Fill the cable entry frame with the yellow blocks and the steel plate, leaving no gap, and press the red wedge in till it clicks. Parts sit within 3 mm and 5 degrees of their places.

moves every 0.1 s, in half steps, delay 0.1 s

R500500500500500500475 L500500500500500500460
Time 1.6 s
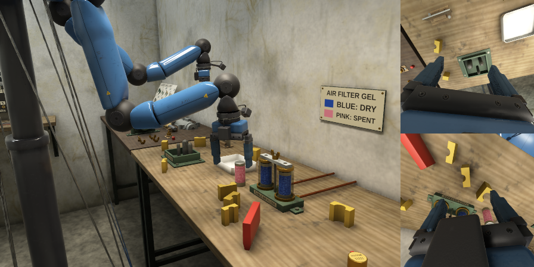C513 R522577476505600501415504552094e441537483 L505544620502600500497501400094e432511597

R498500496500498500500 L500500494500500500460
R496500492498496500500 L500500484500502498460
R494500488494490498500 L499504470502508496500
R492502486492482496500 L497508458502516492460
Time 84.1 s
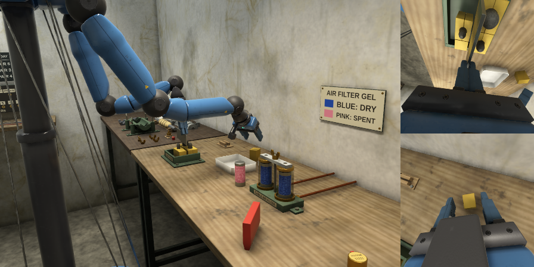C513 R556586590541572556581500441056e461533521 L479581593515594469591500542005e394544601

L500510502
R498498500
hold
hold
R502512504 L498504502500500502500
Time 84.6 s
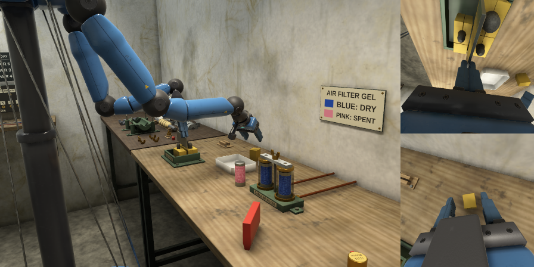C513 R556586590541572556580500441056e461533521 L479583594515594469591499542005e393544601

R504524508 L498510502
R506534510500498498500 L500512502
R508538510 L500514502
R508536508500500500500 L500516500
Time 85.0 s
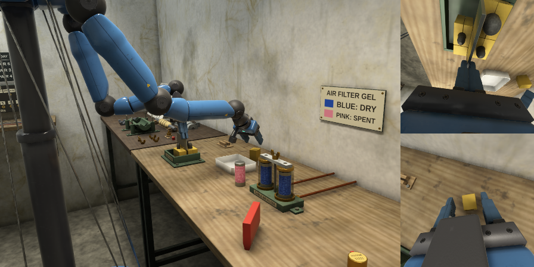C513 R557593591541572556581500441056e464531523 L479585594514594469591500542005e393544601

R506528508 L498516500
R502522506 L498516500500500500500
R500512504 L498516500
R500504500 L498510498496500498500
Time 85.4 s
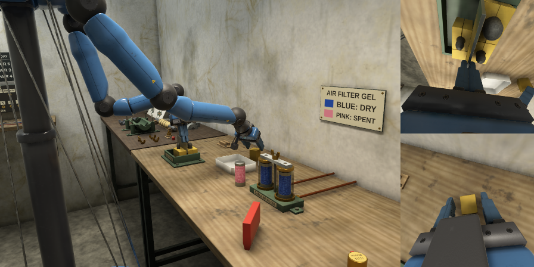C513 R558598593541572556581500441056e467528525 L479589594514594469591500542005e393545601

R500500500 L500504498494500496500
L500504500492500496500
L498506502492500496500
L498510504494500498500
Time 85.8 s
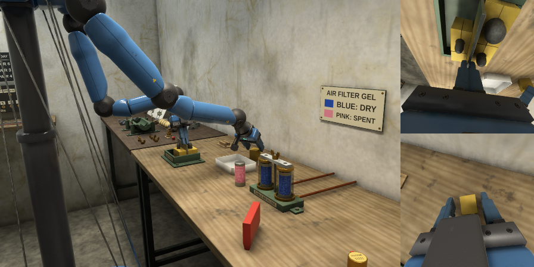C513 R558599593541572556581500441056e468528526 L479591594516592465591500542005e391545601

L498514504
L498512502
L498510500
L498506500
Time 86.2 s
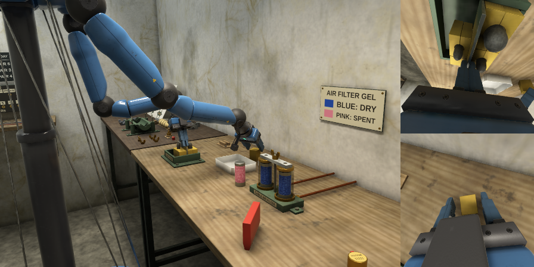C513 R558599593541572556581500441056e468528526 L479594594517591462591500541005e391545601

hold
hold
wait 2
R500500500500500500460 L500498500500500500510
R500498500500500500460 L500498500500500500508
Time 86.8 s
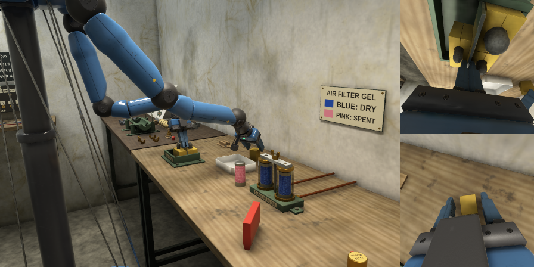C513 R558599593541572556581500441056e468528526 L479595594517591462591500542005e390545601

R500498500500500500460
R498500498500500500460
R500500500500500500460
R500500500
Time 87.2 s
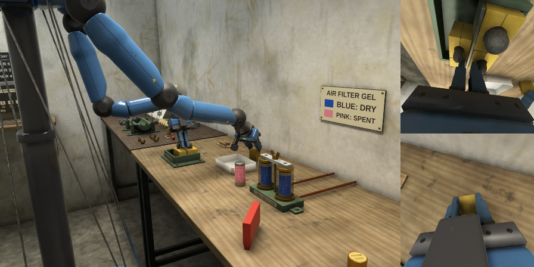C513 R558599593541572556581500441034e468527526 L479595594517591462591500542013e391545601

hold
hold
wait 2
R500490500 L500490500
R498478500 L500476500
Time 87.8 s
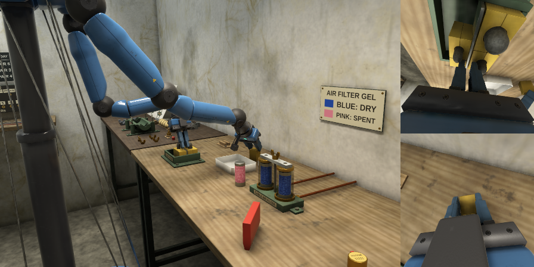C513 R558598593541572556581500441034e468528525 L479594594517591462591500542013e391545601

R494460502500496500500 L500454502502498500500
R484446504498492500500 L498436508506494498540
R462442507494484502500 L491430528514488496540
R436444512492476502500 L485432552520482495540
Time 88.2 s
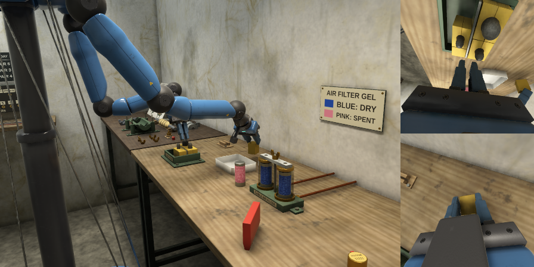C513 R556590594538573557583499445034e465530524 L479584596519592466590498545013e391545601

R415452518492470502500 L478440575524478493540
R403462519494466504500 L471452591526476493540
R397470521494466504500 L469462601526476491540
R397476523496466504500 L467472605528476489540
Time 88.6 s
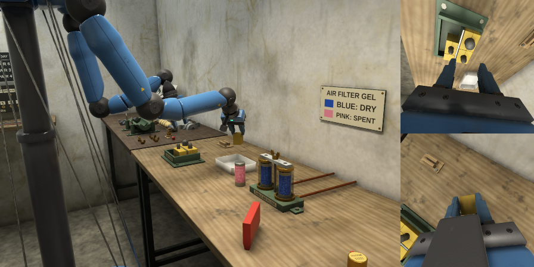C513 R537580597524577559594498465034e456536522 L474571613529595487580483557054e386546601

R395482523498464504500 L467478607526476489533
R393484521498464502500 L467482607526476487500
R393486521500464502500 L469488603524476485500
R393488523502464504500 L469492595522478487500
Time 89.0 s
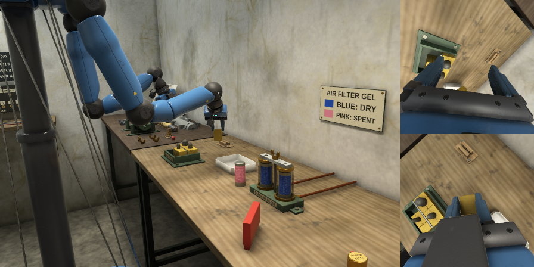C513 R511575603504579562600499494034e445540519 L466566639539591514564462567094e377546600

R393490523504464504500 L474492581520482489500
R393492521504466502500 L480496563514488490500
R393492521506466502500 L487500544508492494500
R393494521508466502500 L491500526504496496500
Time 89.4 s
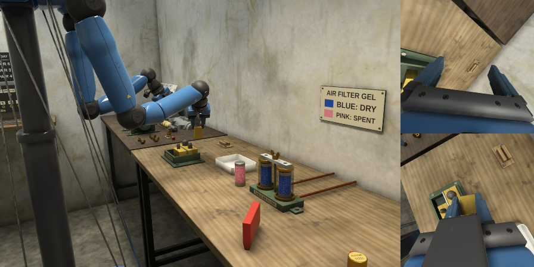C513 R491574607489577562599501516034e439542518 L462565653544586527555451568094e374547598

R401496519510468502500
R411498518510472502500 L500500502502500500500
R428504514508480502500
R446508510506486500500
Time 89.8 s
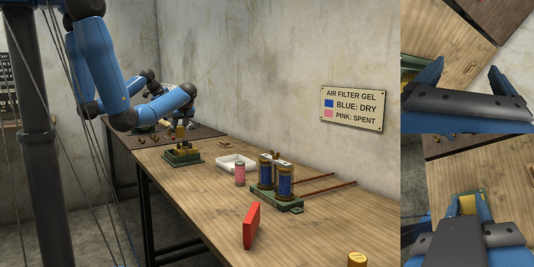C513 R470573611474573563593500538034e433544516 L461565655544585529554449568094e374547598

R470522505
R490532502
R500530500
R500520500 L500498500
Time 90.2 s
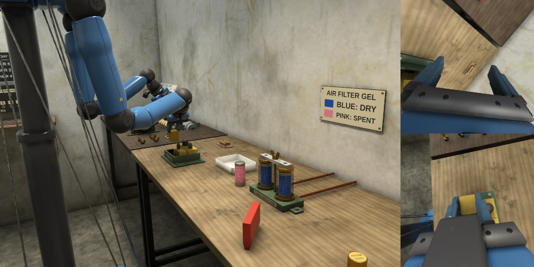C513 R464579612471572563591499542034e430545514 L461565655544585529554449568094e374547598

R500510498
hold
hold
hold
R502508500500500502500
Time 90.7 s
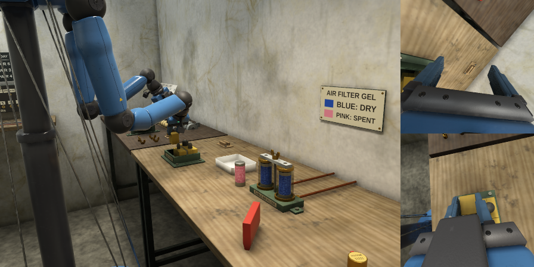C513 R464581612472572563591499542034e430545514 L461565655544585529554449568094e374547598

R502520500
R502524500500498502500
R502526500
R502526498
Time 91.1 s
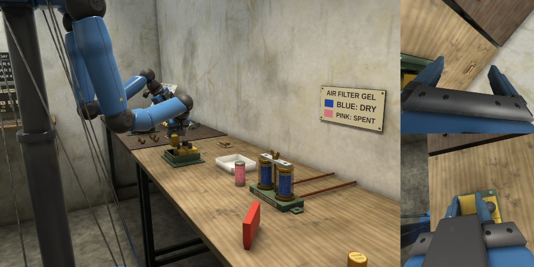C513 R465584612470572563591501542034e431545514 L461565655544585529554449568094e374547598

R500528498
R500528498
R500528498
R500522500
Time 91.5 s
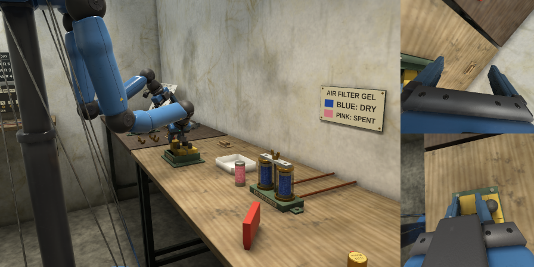C513 R465591612470572563591501542034e431545514 L461565655544585529554449568094e374547598

R500514500
R498506500
hold
hold
